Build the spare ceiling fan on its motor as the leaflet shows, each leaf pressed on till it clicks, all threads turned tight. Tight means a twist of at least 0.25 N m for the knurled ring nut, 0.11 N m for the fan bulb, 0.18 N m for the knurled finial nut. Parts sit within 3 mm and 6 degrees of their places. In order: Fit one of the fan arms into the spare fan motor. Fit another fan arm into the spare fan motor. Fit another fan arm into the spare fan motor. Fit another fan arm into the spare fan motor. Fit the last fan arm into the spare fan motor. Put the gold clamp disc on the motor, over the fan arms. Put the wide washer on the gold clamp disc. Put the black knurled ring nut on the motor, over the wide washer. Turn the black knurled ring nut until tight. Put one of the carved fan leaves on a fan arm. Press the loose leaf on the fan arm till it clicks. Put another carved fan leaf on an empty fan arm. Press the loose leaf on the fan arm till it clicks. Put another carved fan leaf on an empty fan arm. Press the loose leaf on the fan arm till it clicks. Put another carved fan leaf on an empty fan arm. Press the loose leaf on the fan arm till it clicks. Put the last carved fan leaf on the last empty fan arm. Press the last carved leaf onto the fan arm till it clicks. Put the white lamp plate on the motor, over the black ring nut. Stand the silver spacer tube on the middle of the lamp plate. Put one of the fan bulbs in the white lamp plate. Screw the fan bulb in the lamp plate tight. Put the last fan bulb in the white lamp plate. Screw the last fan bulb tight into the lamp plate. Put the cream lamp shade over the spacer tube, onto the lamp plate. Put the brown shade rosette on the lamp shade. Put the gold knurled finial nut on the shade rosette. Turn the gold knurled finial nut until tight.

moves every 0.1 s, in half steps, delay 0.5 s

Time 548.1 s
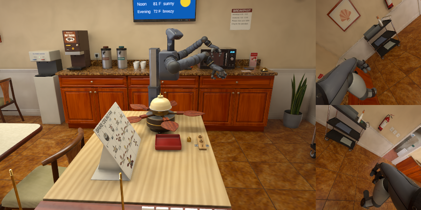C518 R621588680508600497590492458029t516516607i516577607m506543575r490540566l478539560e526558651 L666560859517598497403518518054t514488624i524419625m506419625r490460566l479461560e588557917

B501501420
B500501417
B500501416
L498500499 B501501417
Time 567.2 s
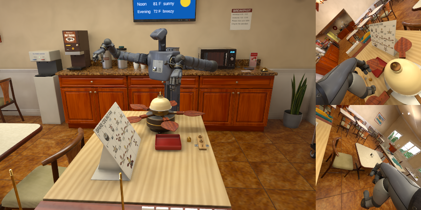C518 R366561755489598487436483425029t516516607i516577608m506544574r490540566l478539559e394552853 L526588618497600491533509594042t515482624i524425625m506425626r490460566l478461560e607561680

L533588425503482499500
L532588424503482499500
L532588422503482499500
L532588422503482499500
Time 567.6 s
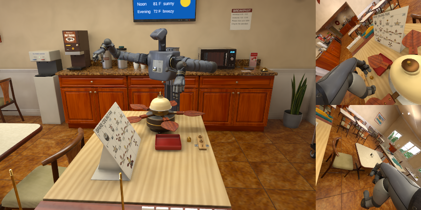C518 R366561755489598487436483425029t516516607i516577608m506544574r490540566l478539559e394552853 L532602606498600493524507597042t515482624i524425625m506425626r490460566l478461560e605563679

L532590422503482499500e431534468
L531586426503484499500
L526566439500486500500
L518548458500490500500
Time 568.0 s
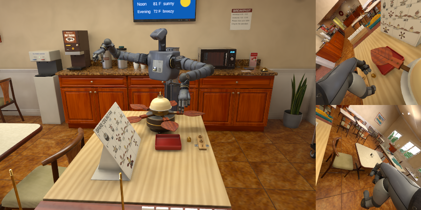C518 R366561755489598487436483425029t516516607i516577608m506544574r490540566l478539559e394552853 L539621589500600497511503599042t515482624i524425625m506425626r490460566l478461560e598568674

L510524478498494499500
hold
L500500500
L500500500
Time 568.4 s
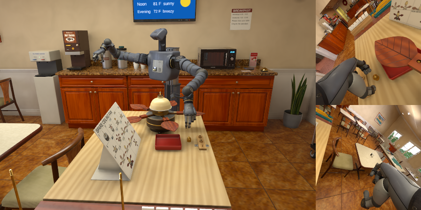C518 R366561755489598487436483425029t516516607i516577608m506544574r490540566l478539559e394552853 L546640573500600500498500600042t515482624i524425625m506425626r490460566l478461560e583576667

L499502497
L497514496
L496528498
L496542500
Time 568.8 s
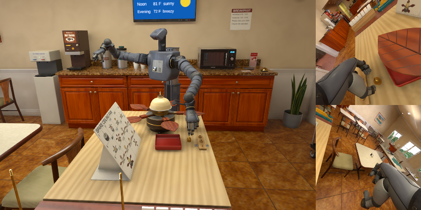C518 R366561755489598487436483425029t516516607i516577608m506544574r490540566l478539559e394552853 L548647567500600500493500600042t515482624i524425625m506425626r490460566l478461560e575580665

L498548499
L500544500
L501530498
L500514500
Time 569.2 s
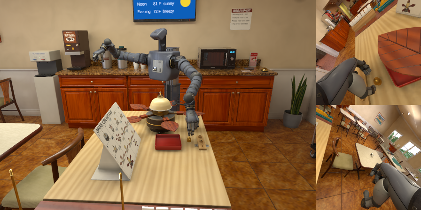C518 R366561755489598487436483425029t516516607i516577608m506544574r490540566l478539559e394552853 L548648567500600500493500600042t515482624i524425625m506425626r490460566l478461560e574581665

L499504502
hold
hold
hold
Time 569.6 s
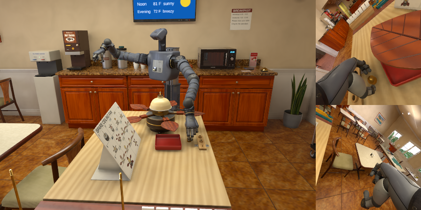C518 R366561755489598487436483425029t516516607i516577608m506544574r490540566l478539559e394552853 L548658567500600500493500600042t515482624i524425625m506425626r490460566l478461560e568585665

hold
L498500499
hold
L498498499
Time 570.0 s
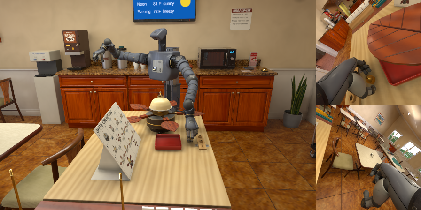C518 R366561755489598487436483425029t516516607i516577608m506544574r490540566l478539559e394552853 L548660567500600500493500600042t515482624i524425625m506425626r490460566l478461560e567587665

hold
hold
L500500500
Lt500495500i500504500m500506499
hold
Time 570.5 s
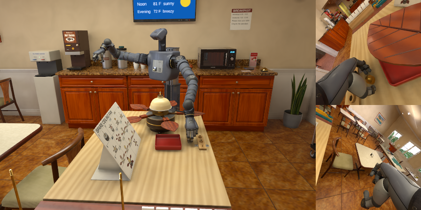C518 R366561755489598487436483425029t516516607i516577608m506544574r490540566l478539559e394552853 L548660567500600500493500600042t515482624i524425625m506425626r490460566l478461560e566587665

Li500504500m500506500
Lt500496500i500504500m500505500
Li500504500m500505500
Lt500496500i500504500m500505500
Lt500496500i500504500m500505500
Lt500501500i500504500m500505500
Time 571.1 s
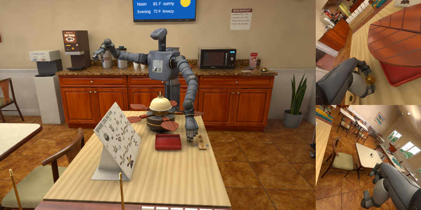C518 R366561755489598487436483425029t516516607i516577608m506544574r490540566l478539559e394552853 L547660567500600500493500600034t515478624i524428625m506429625r490460566l478461560e566587665

Li500504500m500500499
Li500504500m500499499
Li500504500
Li500505500
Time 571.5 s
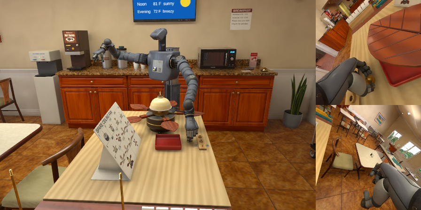C518 R366561755489598487436483425029t516516607i516577608m506544574r490540566l478539559e394552853 L547660567500600500493500600026t515475624i524433625m506436625r490460566l478461560e566587665

Li500503500
Lt500494499i500502499m500502499l501500499
Lt500490498i499502498m500503499r500500497l501500497
hold
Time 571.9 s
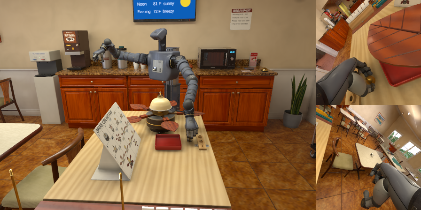C518 R366561755489598487436483425029t516516607i516577608m506544574r490540566l478539559e394552853 L547660566500600500493500600024t515476624i524438625m506436625r490460566l478461560e566587665

L500500500t501491498i499504499m500504499r500500497l501500497
Lt501491498i499506499r500500497l501499497
Lt502489497i499507498m499505498
Lt502489498r500500497l500500498
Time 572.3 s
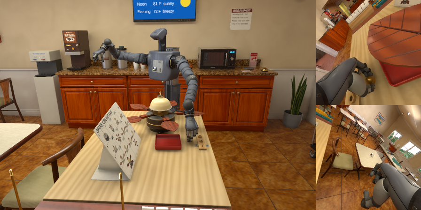C518 R366561755489598487436483425029t516516607i516577608m506544574r490540566l478539559e394552853 L547659567500600500493500600022t515476624i524441626m506436625r490460566l478461560e566587665

Li499506498r500499497l500500498
L500484500l500500498
L500454500500502500500
L500420500500508500500t501489497r500499498l500499498
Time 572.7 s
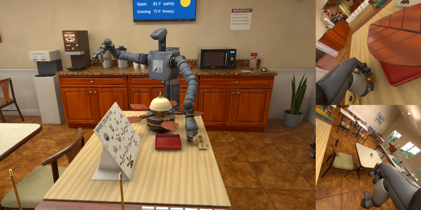C518 R366561755489598487436483425029t516516607i516577608m506544574r490540566l478539559e394552853 L547660567500600500493500600020t515473624i523440625m507437625r490460562l479461556e566587665

L502392501500514500500t501488497m500505498
L502378501499518502500t501486496i499507497m500506498l500499499e551444502
L499376502501520503500t501485496i499508497m500507498r500499499l500499499
L498378504502520501500t502484495
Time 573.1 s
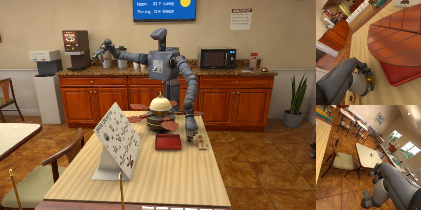C518 R366561755489598487436483425029t516516607i516577608m506544574r490540566l478539559e394552853 L547659567501600500493500600019t515473624i524440625m506437624r490459558l479460553e567586665

L495378504500520500500t502484496r499499499l500499500
L490378510500520500500m500508497
L485380519502518501500
L474386532502518501500
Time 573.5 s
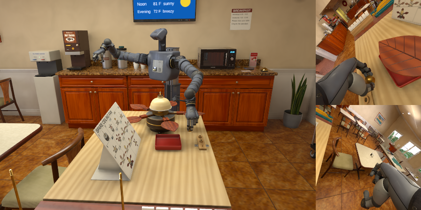C518 R366561755489598487436483425029t516516607i516577608m506544574r490540566l478539559e394552853 L548638566500600499502501600019t515473624i524440625m506437624r490458557l478459551e577576665

L462398546500520500500
L448422563501520498500e527476510
L434454581501518498500
L426480592502518501500
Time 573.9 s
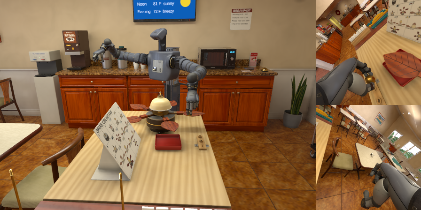C518 R366561755489598487436483425029t516516607i516577608m506544574r490540566l478539559e394552853 L546611568500600499517501599019t515472624i524441625m506437625r490457556l478458551e582568666

L422496595502520501500
L421500594502520501500
L420504595502520501500
L421502596502520501500
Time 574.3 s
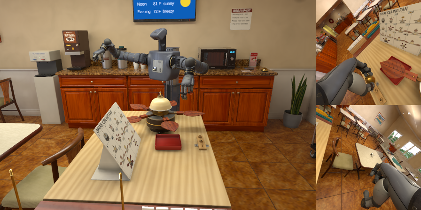C518 R366561755489598487436483425029t516516607i516577608m506544574r490540566l478539559e394552853 L539590577500600499531501595019t515472624i524441625m506437625r489457556l478458551e586562667

L421502596502518501500e494498494
L432506581502516501500e489496494
L450510560502512501500
L470510534502508501500
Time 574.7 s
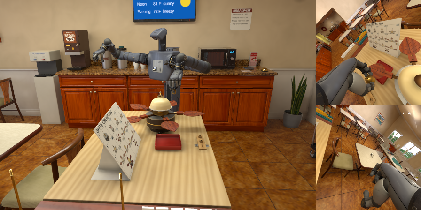C518 R366561755489598487436483425029t516516607i516577608m506544574r490540566l478539559e394552853 L522587597500600499544501590019t515472624i524441625m506437625r489457556l478458551e592562670

L488506514
hold
hold
hold
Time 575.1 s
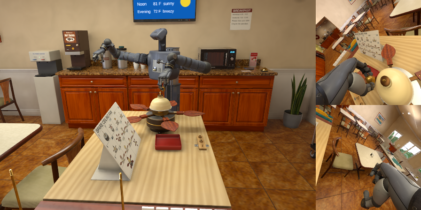C518 R366561755489599487436483425029t516516607i516577608m506544574r490540566l478539559e394552853 L506587617500600499556501583019t515472624i524441625m506437625r489457556l478458551e591562669

L500510500503500499500
L502520501504500497500
L502516501
L500506500
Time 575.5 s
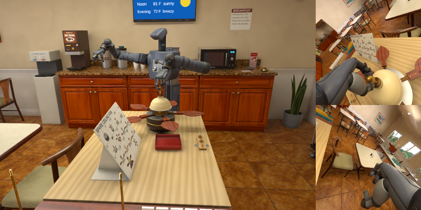C518 R366561755489598487436483425029t516516607i516577608m506544574r490540566l478539559e394552853 L503589621500600499559501581019t515472624i524441625m506437625r489457556l478458551e590562669

hold
hold
hold
hold
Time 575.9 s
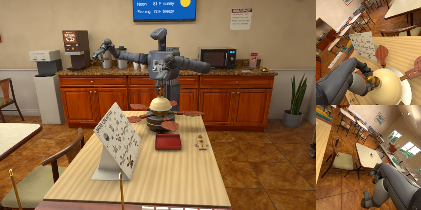C518 R366561755489598487436483425029t516516607i516577608m506544574r490540566l478539559e394552853 L503591622501600501559499581019t515472624i524441625m506437625r489457556l478458551e590563669

L500502500
L500506500
L502510501m500509496
L502510501
L500510500
L499510497
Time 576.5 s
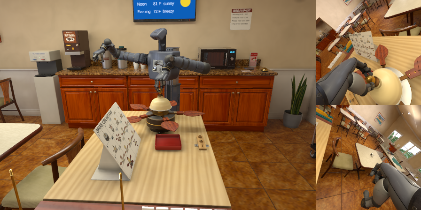C518 R366561755489598487436483425029t516516607i516577608m506544574r490540566l478539559e394552853 L503592621501600501559499581019t515472624i524441625m506437625r489457556l478458551e590563669

L501508498
L500500500t502483495i498506498m499507497
hold
hold
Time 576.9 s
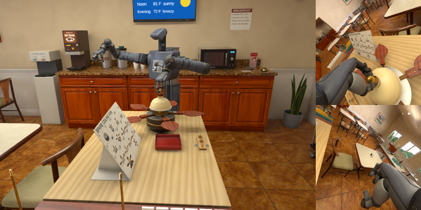C518 R366561755489598487436483425029t516516607i516577608m506544574r490540566l478539559e394552853 L503594622501600501559498581019t515473624i524441625m507438625r489457556l478458551e590563669

hold
hold
hold
L501498498499522502500
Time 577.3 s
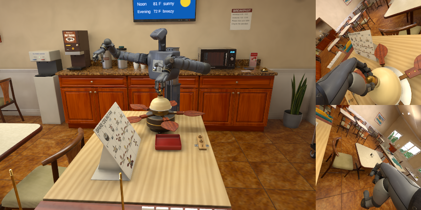C518 R366561755489598487436483425029t516516607i516577608m506544574r490540566l478539559e394552853 L503595622501600501559499581019t515473624i523441625m506438624r489457556l478458551e591564669

L504498497499548502500t502479494i499508498m500509496
L503500499499572502500t501478493i499509497
L503500499500588500500i499510497m500509496
L501500498500596500500t499479493
L501500498500600500500
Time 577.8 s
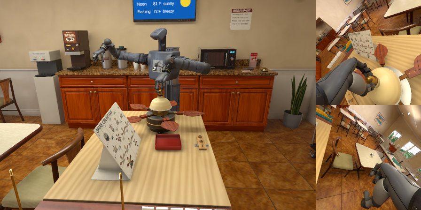C518 R366561755489598487436483425029t516516607i516577608m506544574r490540566l478539559e394552853 L503595622501600501561499580019t515473624i523441625m506438624r489457556l478458551e590564669

L500500496499602502500
L500500496502602501500
L499500497502602501500e406492468
L499500497500600500500
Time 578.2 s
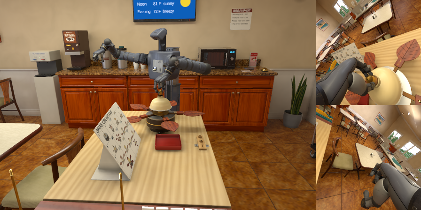C518 R366561755489598487436483425029t516516607i516577608m506544574r490540566l478539559e394552853 L503595622501600500594499535018t517472624i524440625m507438624r489457556l478458551e592564670

L497498496500586500500
L497498496500566500500
L496498498500538500500t497480493m499510495
hold
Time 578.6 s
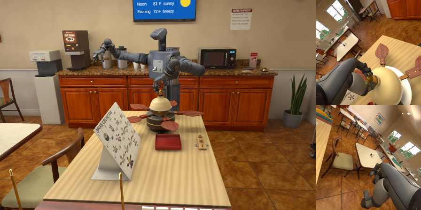C518 R366561755489598487436483425029t516516607i516577608m506544574r490540566l478539559e394552853 L503595622500600500593500462018t518472624i525440626m507438624r489457556l478458551e579567664

hold
Lt497484495i498509496m499509496
L495498497498496499500t499494499i499504499m500504499
L495496497498476499500t500501500i500499500m500499500
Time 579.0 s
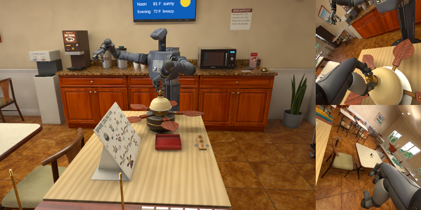C518 R366561755489598487436483425029t516516607i516577608m506544574r490540566l478539559e394552852 L504595622500600500558500419018t518472624i525440626m507438624r489457556l478458551e561564660

L495496497499448502500t500502500i500498500m500498500
L497498496499420502500t500502500i500497500m500497500
L501498498500400500500t500503500i500497500m500496500e605502524
L502496501500390500500t499505499i500490499m500494500r500501502l500500502
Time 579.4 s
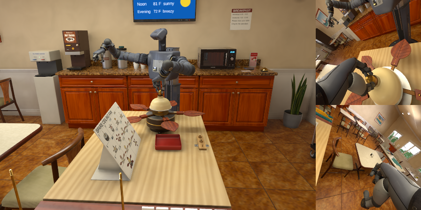C518 R366561755489598487436483425029t516516607i516577608m506544574r490540566l478539559e394552853 L504595622500600501556500417019t517472624i525440625m507438624r489457556l478458551e559564660

L501498503499388502500t498504500i499492500r500502506l501502505
L499500502499394502500t498500500i499495500m500497501r500501504l501503505
L500500500499400502500i499500500r501501507l501502505
L500500500499402502500l500500503
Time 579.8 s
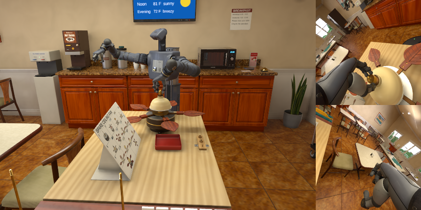C518 R366561755489599487436483425029t516516607i516577608m506544574r490540566l478539559e394552853 L503595621501600500587499450025t517476624i525436626m507435625r489457556l478458551e569566662

L500498500499404502500m499499500l501500502
L500500500500402500500l501500502
L500500500500398500500
L498500499500392500500r500500501l500500501e446496474
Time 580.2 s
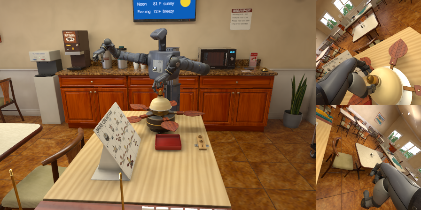C518 R366561755489598487436483425029t516516607i516577608m506544574r490540566l478539559e394552853 L503594621501600500596499528035t516479624i524428626m507429625r490459561l478461556e589565668

L498500499500390500500
L500498500498396499500
L501500503501414498500
L499500502501440498500
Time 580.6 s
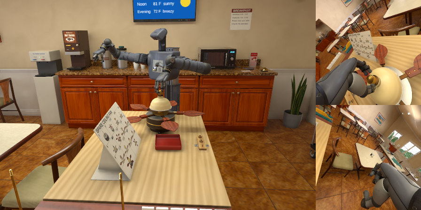C518 R366561755489598487436483425029t516516607i516577608m506544574r490540566l478539559e394552853 L503594621500600501552499585034t515478624i524428625m506428625r491460565l479461559e591564669

L500500500501470498500
hold
hold
L502500501501500498500
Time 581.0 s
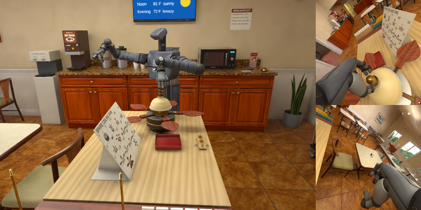C518 R366561755489598487436483425029t516516607i516577608m506544574r490540566l478539559e394552853 L503594621499600499478500598035t515478624i524428625m506428625r491460566l479461560e578564664

hold
Lt500496500i500505500m500505500
L500502500
Lt499496500i500505500m500505500
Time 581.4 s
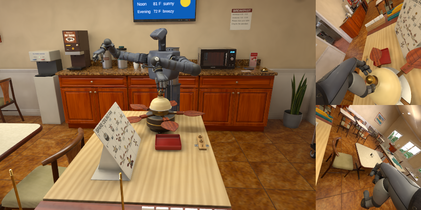C518 R366561755489598487436483425029t516516607i516577608m506544574r490540566l478539559e394552853 L503594621499600500459500591035t515478624i524428625m506428625r491460566l479461560e570564662

L502502501t499499500i500505500m500505500
L500502500500510500500t500501500i500505500m500505500e512492502
L500502500500534500500i500505500m500505500
L500500500500560500500t500501500i500506500m501500500
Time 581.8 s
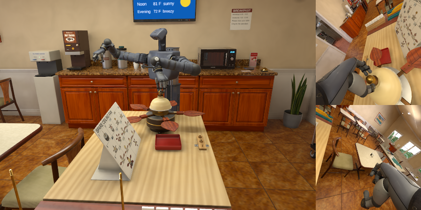C518 R366561755489598487436483425029t516516607i516577608m506544574r490540566l478539559e394552853 L503594621500600500459500591030t516476624i524431625m506431625r491460566l479461560e570564662

L500500500502588501500t500497499i500502499m500502499
L499502502502604501500t501488498i499505498m500505498r499500498l500500498
L501500503500608500500t501480495i498508497m500510496r500500497
L499500502499606502500t501478493i498510496m500510495r500500497l501500497
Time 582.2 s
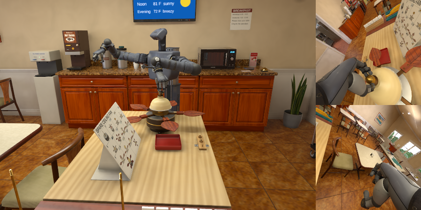C518 R366561755489599487436483425029t516516607i516577608m506544574r490540566l478539559e394552853 L503595621500600500465500594024t515475624i524437626m506436626r491460566l479461560e571564662

L500500500501602503500i498511496m499511495r500500497e536492517
L501500498501598503500t500479493i498511496m499512495r500500497l501499497
L501498498499596502500r500500497
L501498498499596502500m500511496r500500497l500500498
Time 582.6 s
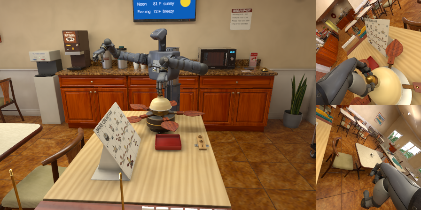C518 R366561755489598487436483425029t516516607i516577608m506544574r490540566l478539559e394552852 L503595621501600501530499595020t516473624i524439625m506438625r490460565l479461559e585564666

L499500497502602501500t499479493r500500497l500500498
L499500497502608501500
L499500497502610501500r500499498l500499498
L499500497500612500500
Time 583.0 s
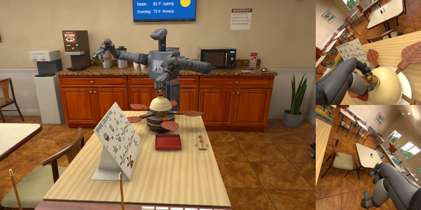C518 R366561755489598487436483425029t516516607i516577608m506544574r490540566l478539559e394552853 L503595622501600500587499548018t517472624i524440625m506439625r490460561l479460555e592563670

L499500497500600500500
L497498496501580498500t497479493r499499499l500499499
L497498496501550498500
L496498498501522498500e471488498
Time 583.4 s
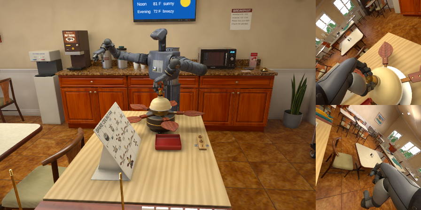C518 R366561755489598487436483425029t516516607i516577608m506544574r490540566l478539559e394552853 L503595622500600500597500474018t517472624i524440625m506439625r491460558l479460553e583565666

Lt496480493r500498499
hold
Lt496480494
Lt498490498i499505499m500505498r500501500
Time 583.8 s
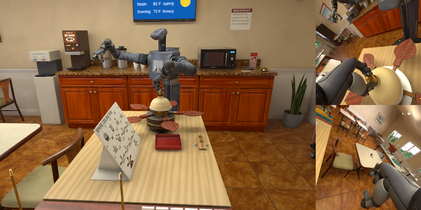C518 R366561755489598487436483425029t516516607i516577608m506544574r490540566l478539559e394552852 L504595622500600500560500420018t518472624i524439625m506438625r490459557l478459551e562565660

Lt501500500i500499500m500499500
L496496498500484500500t500501500i500498500m500498500
L496496498500460500500t500503500i500498500m500498500
L499498497500430500500t499503500i500497500m500497500
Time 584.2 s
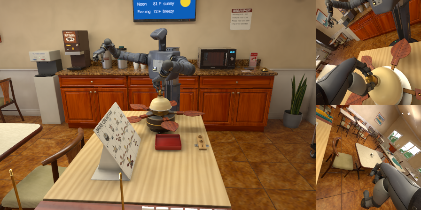C518 R366561755489598487436483425029t516516607i516577608m506544574r490540566l478539559e394552853 L504595622500600500556500417018t517472624i524439625m506438625r490457556l478458551e559563660

L501498498501406498500t498506500i500492500m500492500r500501502l500501502e599510523
L502498501500392500500t498505500r500501506l500501503
L502500501500388500500t498501500r500501506l501503504
L502500501499392502500r500501503l501501505
L499500502499398502500t499498500r500500502l500500503
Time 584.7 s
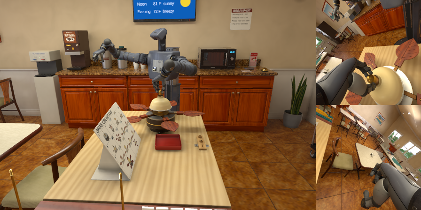C518 R366561755489599487436483425029t516516607i516577608m506544574r490540566l478539559e394552853 L503595622500600500571500430025t518475624i524436626m506436626r490458556l478458551e563564660

L499500502499400502500r500500502l500500503e540484519
L500500500499402502500r500500502
L500498500499402502500r500500502
L500500500502400501500r500500502l500500501
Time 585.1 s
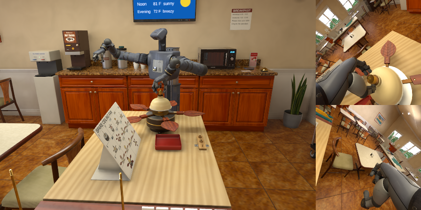C518 R366561755489598487436483425029t516516607i516577608m506544574r490540566l478539559e394552853 L503594621501600500600499502036t516479624i524428626m506428626r490459562l479461555e584565666

L498500499500396500500
L498500499500390500500
L500500500500390500500e416496466
L500500500501406498500
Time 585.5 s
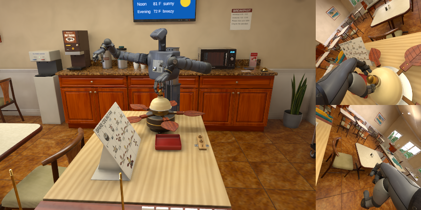C518 R366561755489598487436483425029t516516607i516577608m506544574r490540566l478539559e394552853 L503594622501600500573500569035t515478624i524428626m506428626r490460564l479461558e593563670

L500500500501428498500
L502500501501458498500
hold
hold
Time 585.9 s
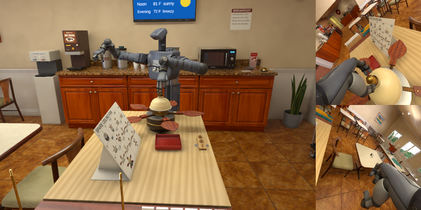C518 R366561755489598487436483425029t516516607i516577608m506544574r490540566l478539559e394552853 L503594621499600500502500600035t515478624i524428626m506428626r490460566l478461559e584563666

hold
hold
hold
hold
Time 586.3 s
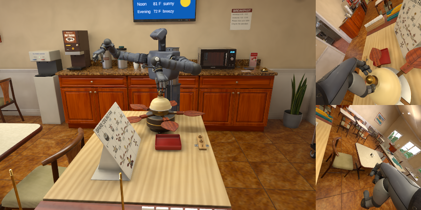C518 R366561755489598487436483425029t516516607i516577608m506544574r490540566l478539559e394552853 L503594621499600500459500591035t515478624i524428626m506428626r490460566l478461559e571563662

L502502501
hold
hold
hold
